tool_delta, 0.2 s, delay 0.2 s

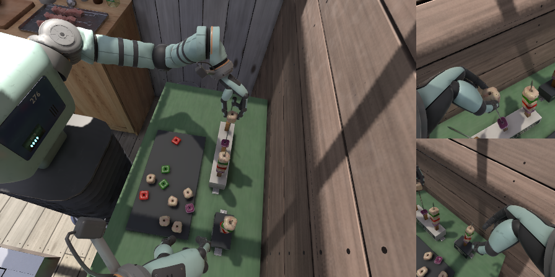R -17 378 22, -1 91 42, 100 0 1, 19, tips 13 17 104, 13 62 105, 5 36 62. L 97 469 358, -8 89 -45, -98 0 18, 12, tips 15 -22 104, 14 -56 105, 5 -37 53. Base. Camera 751, 5 86 51, 100 -6 0

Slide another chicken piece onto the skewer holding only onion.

R500500500500500500501t500500500i500500500m500500499 L492498517500500500488t502480494i502518494m500500500 B500500500
